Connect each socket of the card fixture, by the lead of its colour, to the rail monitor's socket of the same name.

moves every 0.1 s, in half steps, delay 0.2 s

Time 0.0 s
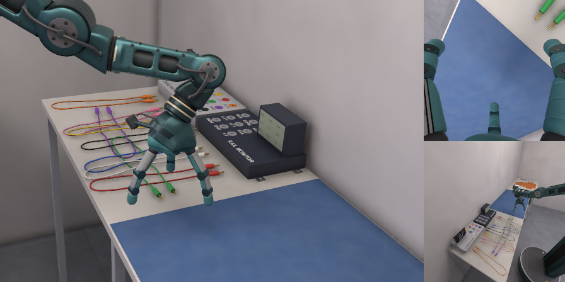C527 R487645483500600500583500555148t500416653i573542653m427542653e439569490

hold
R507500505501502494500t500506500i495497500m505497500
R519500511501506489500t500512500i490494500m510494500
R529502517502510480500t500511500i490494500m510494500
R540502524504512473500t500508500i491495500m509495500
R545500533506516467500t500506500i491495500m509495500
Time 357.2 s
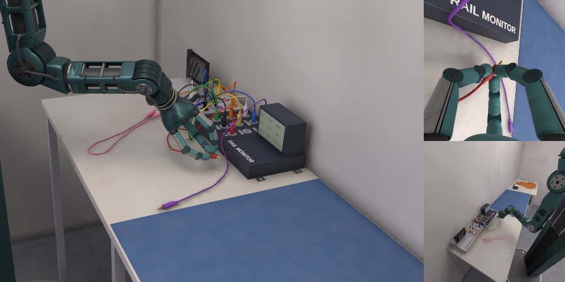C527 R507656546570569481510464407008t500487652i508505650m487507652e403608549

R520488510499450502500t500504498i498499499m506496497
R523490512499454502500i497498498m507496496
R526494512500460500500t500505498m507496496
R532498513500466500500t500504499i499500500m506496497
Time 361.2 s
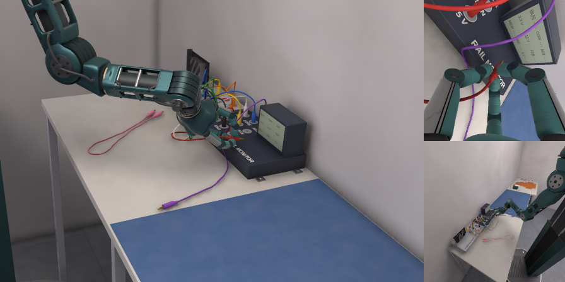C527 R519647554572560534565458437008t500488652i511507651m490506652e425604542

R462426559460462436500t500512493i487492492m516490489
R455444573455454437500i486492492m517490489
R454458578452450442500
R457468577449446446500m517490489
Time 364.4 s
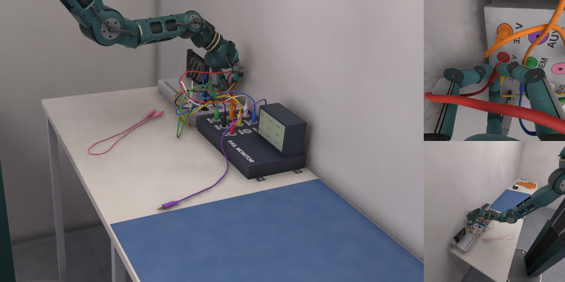C527 R520649638523591534403521510007t500488651i511506651m490506652e437592580

R498506503481494492500
R499506502492498497500
R500506500
R500508500
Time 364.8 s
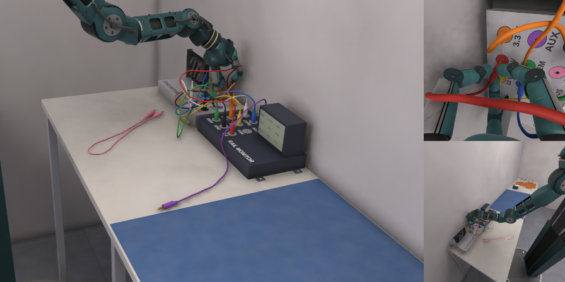C527 R519650639526594523404526503007t500488651i511506650m490506652e438591584

R498510499
R500510500
R500512500t500510495i488493493m515492491
R498516499t500512494i487492492m516490490
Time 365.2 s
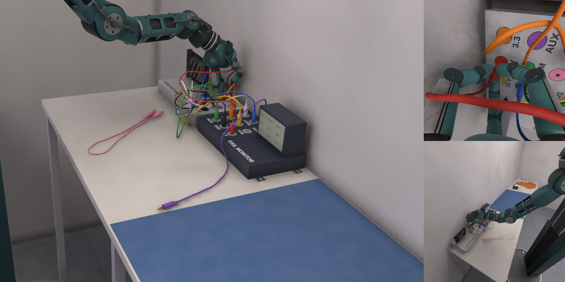C527 R519651639526594523404526504007t500488651i511506650m490506652e438590584

R499520497t500514493i485491491m518489488
R501524498i484491490m519489487
R500528500
R498534499
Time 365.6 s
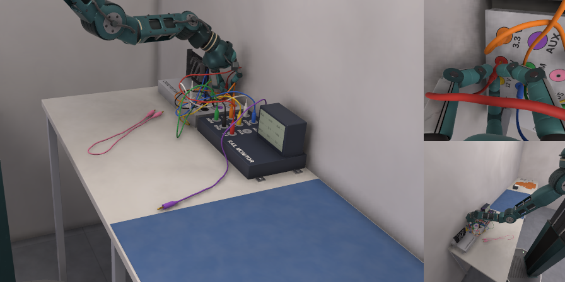C527 R519651639527593523404527504007t500488651i511506650m490506652e438590584

R500534500
R500534500
R500536500
R500536500
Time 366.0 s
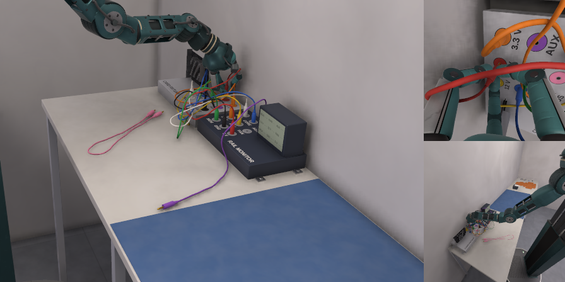C527 R519653639527593523404527504007t500488652i510506649m490506651e439589585

hold
Rt500516491i489494495m519489488
hold
hold
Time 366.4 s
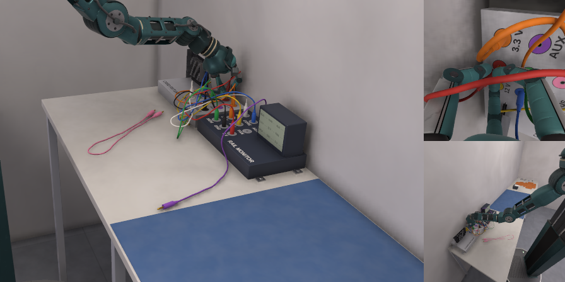C527 R520656639526594523404526504004t500486652i504503645m490506651e439589585

hold
hold
hold
hold
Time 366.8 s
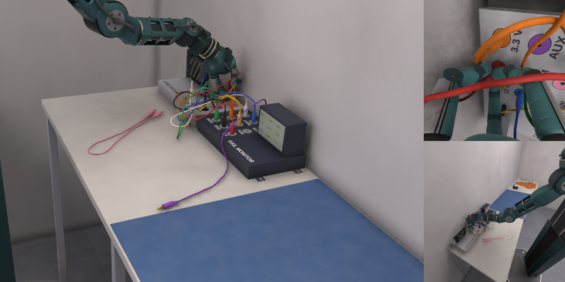C527 R519656639526593524404526504003t500486652i504502645m489506651e439589585

hold
hold
hold
hold
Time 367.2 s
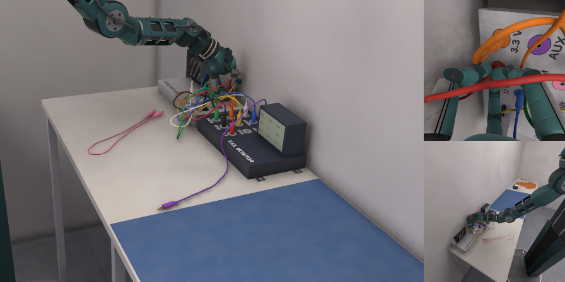C527 R519656639526594524404526504003t500487652i503502645m489506652e439589585

hold
hold
hold
hold
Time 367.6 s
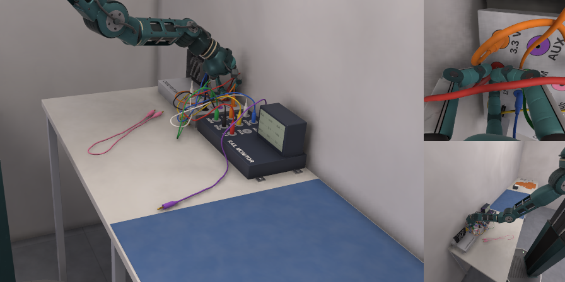C527 R519657639526594523404526504002t500487652i502501645m489506652e439589585

R499508497
R499504497
R499504494
R497504493
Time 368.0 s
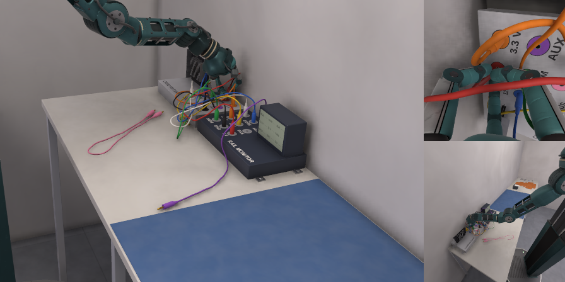C527 R519656639526594523404526504002t500487652i502501645m489506652e439589585

R495504492
R495506492
R495504492
R494504494t500511495i497498499m515491491
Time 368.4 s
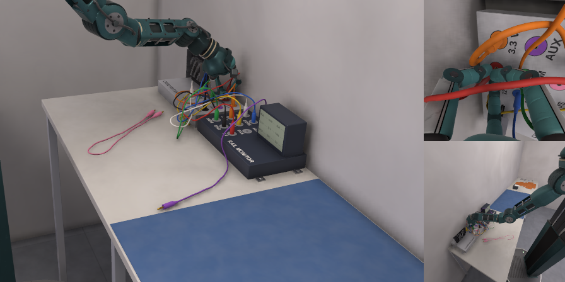C527 R519656638526594523403526504000t500488651i501501645m490506651e438590584

Ri495497498
Rt500498502i508505507m499501502
Rt500502501i505503506m501499501
Rt500503501m503498501
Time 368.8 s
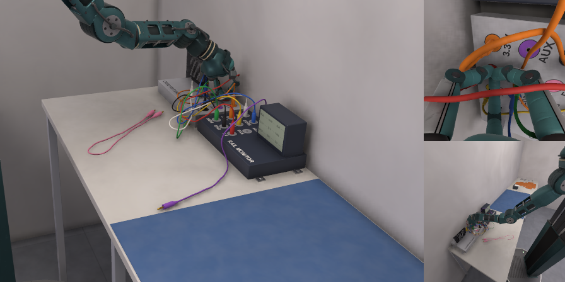C527 R518657637526594523403526504000t500491651i503502646m492504651e437591583

Rt500504500i499499501m504498500
Rt500505500i497498501m505497500
Rt500506499m506497499
Rt500507499i496498500m507496499
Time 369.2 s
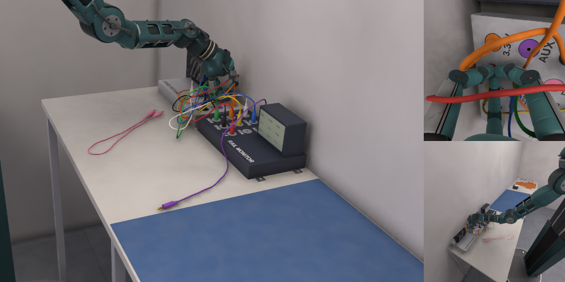C527 R518657637526594523403526504001t500491653i507504652m492504653e437591583

Rt500507498i494497499
Rt500507498
Rt500511494i490494494m513492492
Rt500518490i482489487m522488485
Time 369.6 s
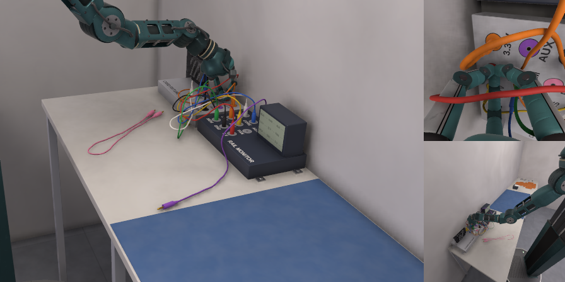C527 R518656637526594523403526504000t500493655i507504654m493504655e437591583

Rt500523487i476486482m527484480
Rt500522487
hold
hold
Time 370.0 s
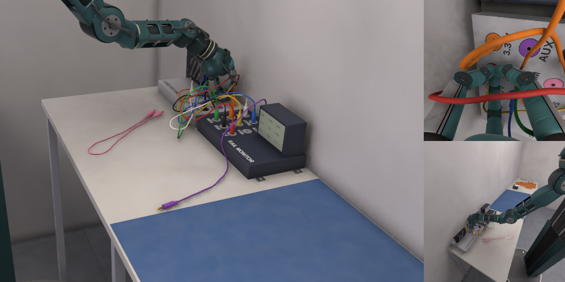C527 R518657637526594523403526504000t500494654i506503654m494503655e437591583

hold
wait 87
Rt500520488i478488484m524486482
R500502500t500506493i491495491m511494490
Rt500487498i509505498m491505497
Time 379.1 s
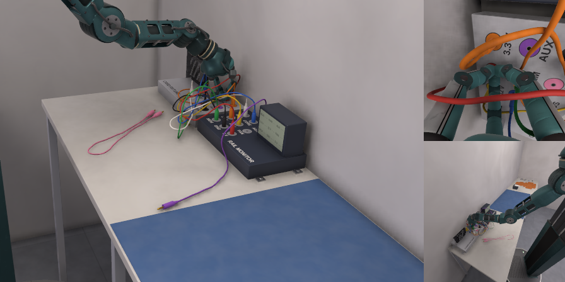C527 R518657637526594523403526504000t500494654i506503654m494503655e437591583

Rt500479499i518511499m482511498
Ri520512501
Rt500489500i519511501
Ri516509502
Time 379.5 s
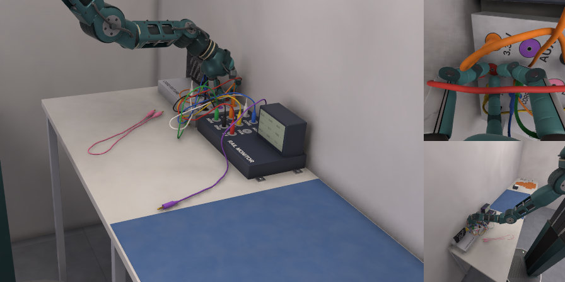C527 R518657637526594523403526504027t500475653i516509650m481511652e437591583

Ri514508503m497502500
R499504497i512507503
R499502497i512507504
R498502496
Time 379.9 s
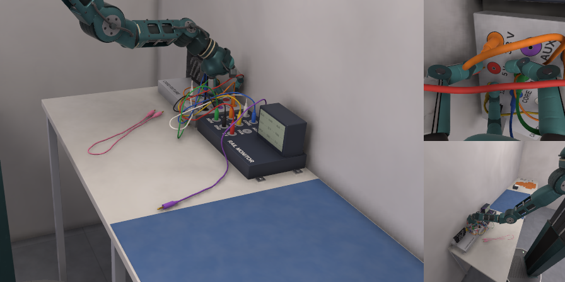C527 R518656637526594523404526504039t500472652i524514650m476514652e437591583

R498500496i510506504
R498500496i509505504
hold
Ri507504503
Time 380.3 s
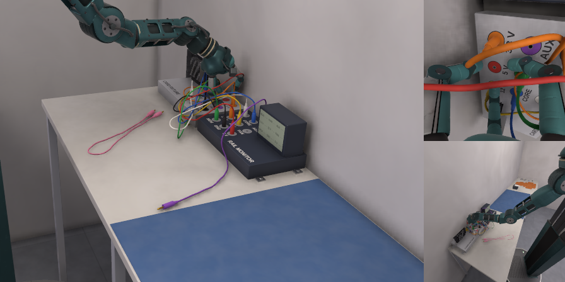C527 R518655637526594523403526504042t500472652i527516652m475514652e437591583

Ri506503503
Ri505503503
hold
Ri504503502m500500501
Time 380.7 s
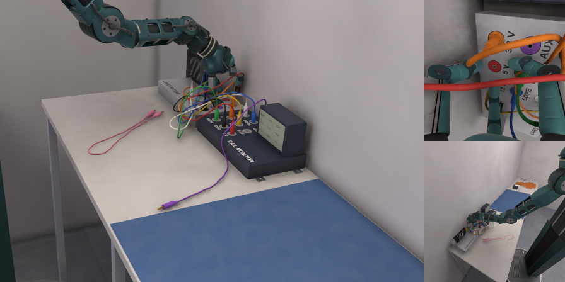C527 R518655637526594523403526504042t500472652i527516653m475514652e437591583

hold
Ri504502501
Rt500504500i496498500m504498500
Rt500510500i490494499m509495499
Rt500512500i488493499m512493499
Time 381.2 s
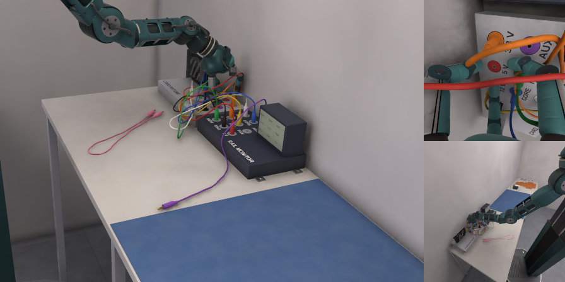C527 R518655637526594523403526504040t500473652i526515653m476514653e437591583

Rt500503500i496498499m503498499
Rt500505497i492495496m509495496
Rt500501500i499499500m501499500
Rt500503501i498499501m502499501
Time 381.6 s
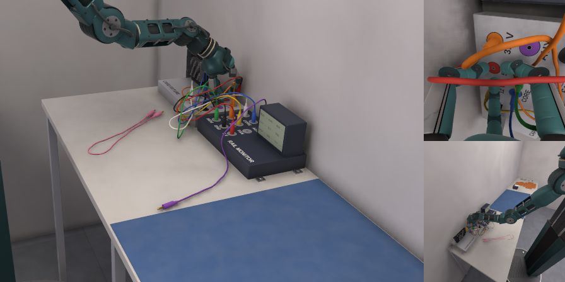C527 R518656637526594523403526504019t500482652i516509651m485508651e437591583

Ri499499502
Rt500502499i496498499m504498499
Rt500509495i488493493m513493493
Rt500501499i498499499m501499499
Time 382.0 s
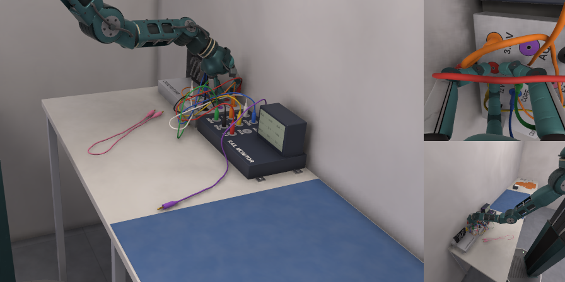C527 R518655637526594523403526504013t500485652i513508652m488507652e437591583

Rt500504499i495497498m505497498
R499498502t500508497i490494494m509495494
R500494507498504503500t500511494i486492491m513492491
R500488512497506508500t500495503i506503503m494504503
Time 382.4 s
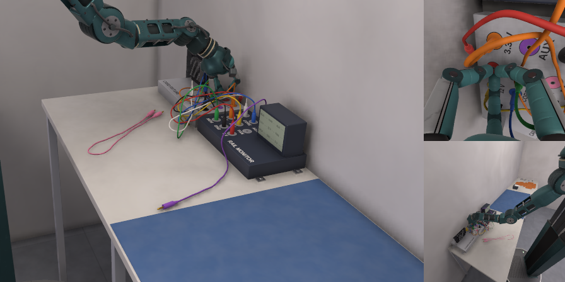C527 R518655637526594523403526504001t500490650i507504649m493504649e437591583

R500486512495510511500
R498488511494512513500
R499486513493512515500
R499486513493512515500t500499500
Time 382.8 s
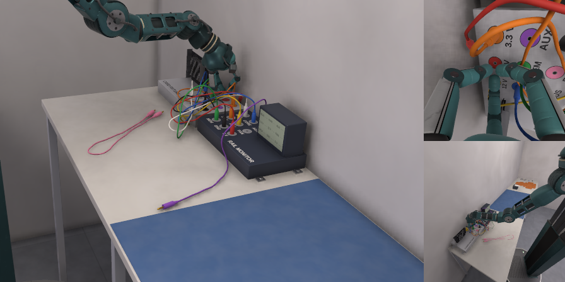C527 R518653639521596519402520509008t500487652i511506651m489506651e439588586

R498486511495510511500
R495482508498508506500m499501501
R486474507501508503500
R478466505503512499500
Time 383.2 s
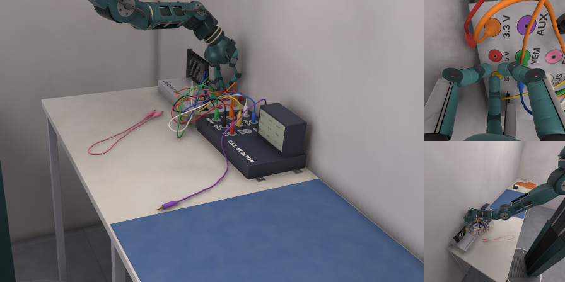C527 R517651641514598514402512516011t500486652i513507652m488507652e444581592

R478464500504518498500
R485462497504522498500i500500501
R494462494502524497500
R503462492503526495500
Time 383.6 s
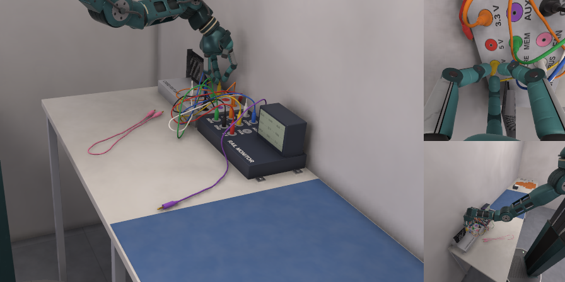C527 R513643642516598515404512527012t500486652i513507652m487507653e441584592

R509462489505526496500
R510462488504522498500i500500499
R511462486504516498500
R509468489
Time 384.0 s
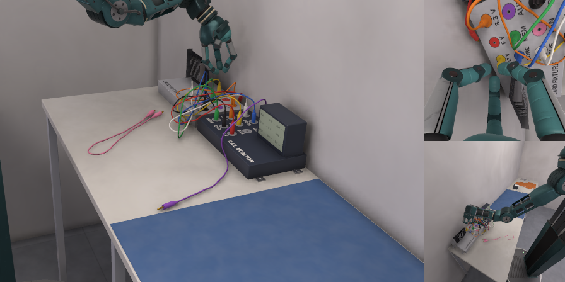C527 R514635640522597514411513544012t500486652i513507653m487507653e439584592

R506484494500504500500
hold
hold
hold
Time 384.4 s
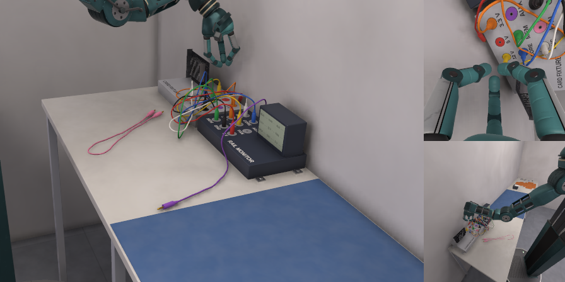C527 R516630638524596514414514550012t500486652i513507652m487507653e441583592

R510506488503494499500t500499500
R522514474506488499500
R529518462507482500500
R532518459510474499500
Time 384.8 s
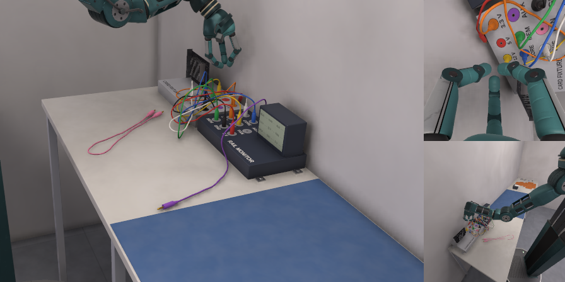C527 R517631636523596516413513548012t500485652i513507652m487507653e441584591

R534518458513470499500
R533520460514472497500
R530516465511480498500
R524514470506488499500
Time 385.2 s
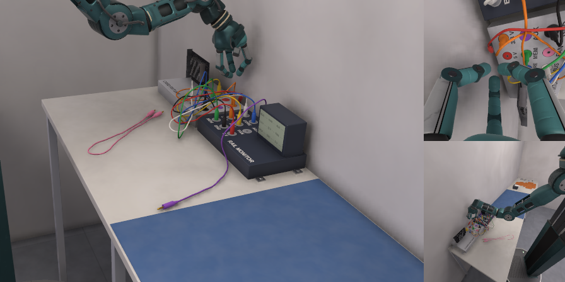C527 R525635627519594529405510529013t500485652i513507652m487507653e442589579

R514508483503494499500
hold
hold
R499500502
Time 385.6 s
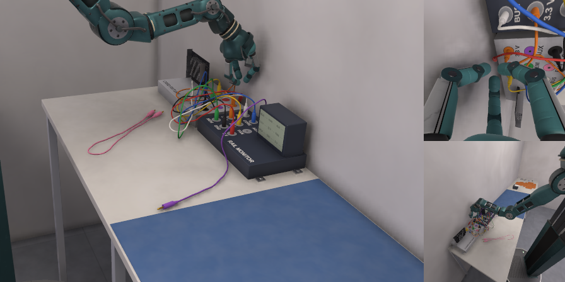C527 R529637623518593533403510524013t500485652i513507652m487507653e444590576

R500502500i501500500
R501512498
R502524497
R501532498
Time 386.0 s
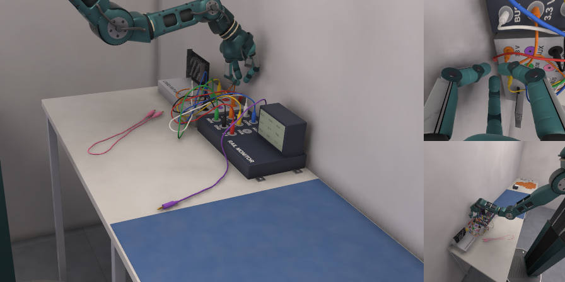C527 R528637623518593533403510524013t500485652i513507652m487507653e444590576

R500532500
R499532502
R500532504
R500530504
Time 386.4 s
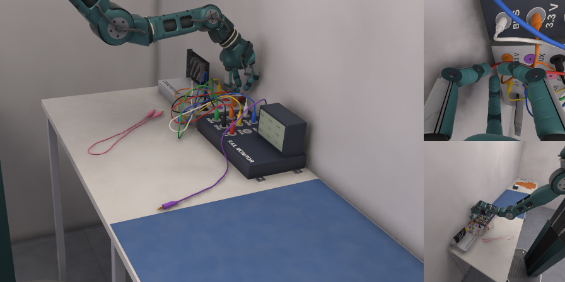C527 R529644623518593533403510524013t500485652i513508652m487507653e444590576

R498526503
R498516503i500500501
R499506502
Rm499501500
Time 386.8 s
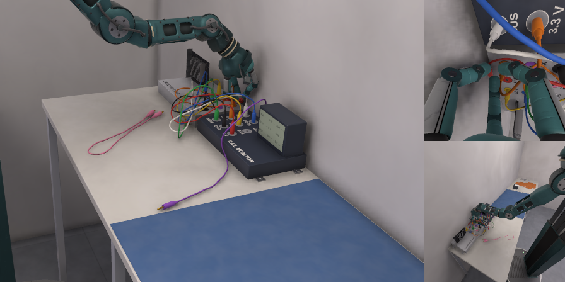C527 R528650624518593533403510524013t500485652i513508652m487507653e444589577

Rt500502500i497498500m503499500
Rt500505500i495497499m504497500
Ri495497499
Rt500505500i495497499m505497499
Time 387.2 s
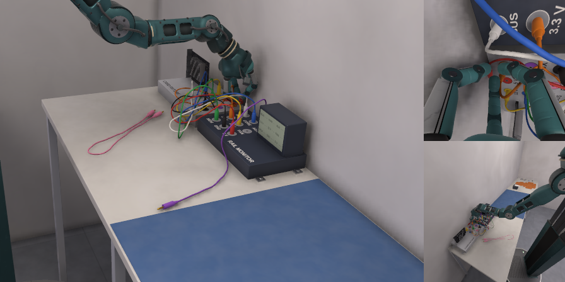C527 R528650624518593533403510524009t500487652i511506653m489507653e444589577

Rt500505500i496498500m506497499
Rt500505500i496498500
Rt500505500i496497500m506497499
Rt500506499i494497499m506496499
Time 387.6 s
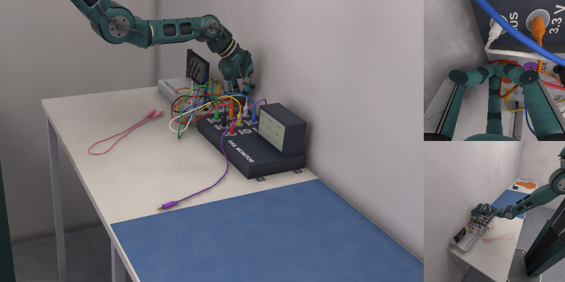C527 R528650624518593533403510524001t500492653i507504653m492505653e444589577

Rt500507499i493496499m507496499
Rt500504498i495497497m505497497
Rt500509496i490494494m511494494
Rt500514493i485491490m516491490
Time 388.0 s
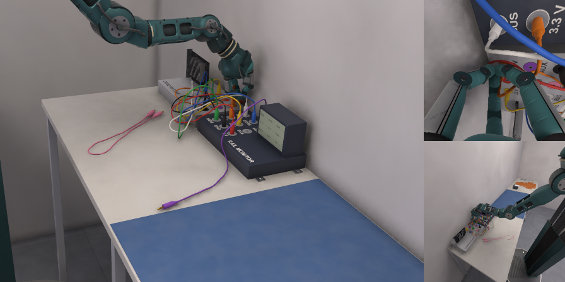C527 R528650624518593533403510524000t500493655i507504655m492504655e444589577

Rt500517491i481489488m519489488
R501494498m519489488
R502488497
R500482493
R498478489
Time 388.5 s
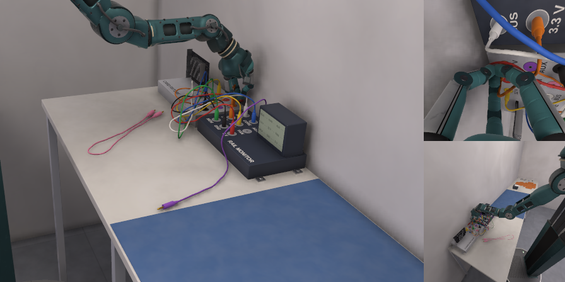C527 R529649624518593533403510524000t500494654i506503654m494504654e444589576

R496476488
R496478488
R497486493
hold
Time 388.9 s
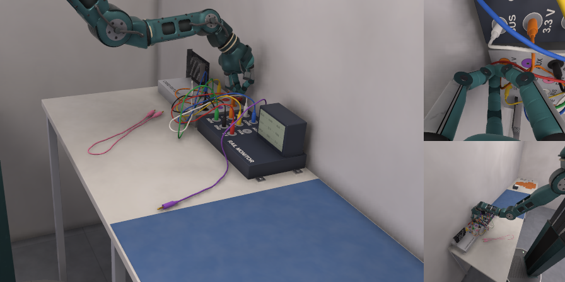C527 R528645622518593533403510524000t500494654i506503654m494504654e443591575

hold
R502500501
hold
hold
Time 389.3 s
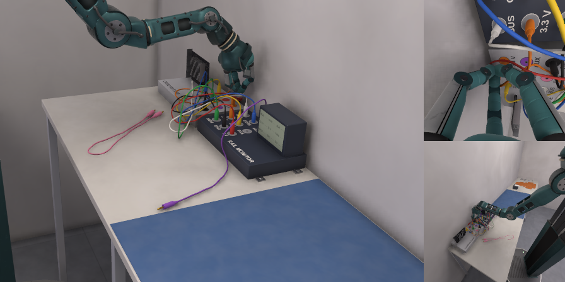C527 R528644621518593533403510524000t500494654i506503654m494504654e443591574

hold
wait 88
R494484498498500499500
R489470495496500500500
R476460489489500502500
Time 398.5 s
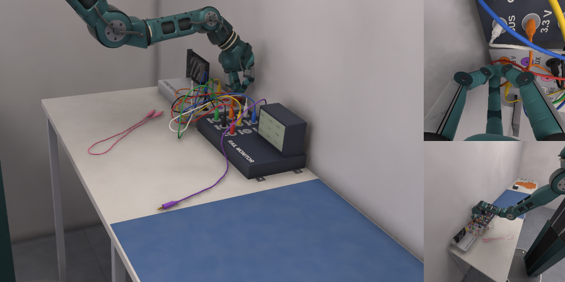C527 R528644621518593533403510524000t500494654i506503654m494504654e442592574

R463460483482500505500
R454470480480500506500t500509494i488493492m512493492
R449482476481500504500t500498497i500500496m500500496
R454492480486500503500t500490498i508505498m492504498
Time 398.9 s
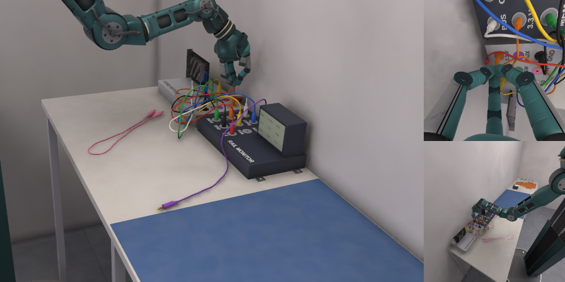C527 R522635618516596524403511523000t500494654i506503654m494504654e439594575

R465496484492500502500t500490499i508505499m492505499
R480498490
R493500496499500502500
hold
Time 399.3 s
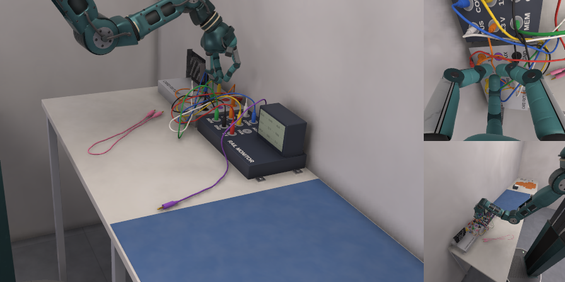C527 R513634614515598516403511522011t500486652i511507652m488507652e434596574

hold
R504512498499504502500t500501500
R505524496499508502500
R503530495499516502500
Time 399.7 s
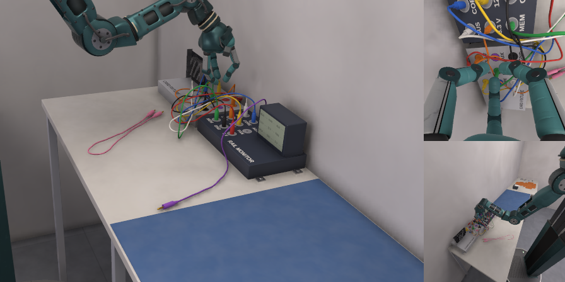C527 R513634614514598515403511522017t500483652i515508653m485509653e434596574

R503532495499522502500
R504532498499522502500
R502532501498520503500
R500530500499516502500
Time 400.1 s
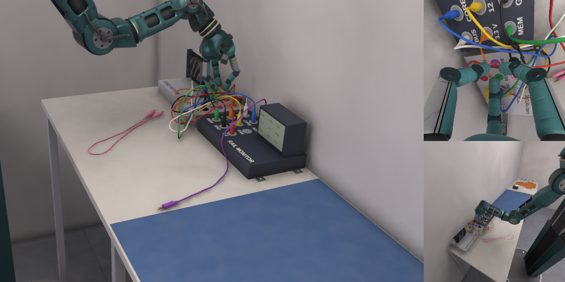C527 R514640612514598513406510532017t500484652i515508653m485509653e435596575

R500526500497512501500
R498518499
Rt500499500
hold
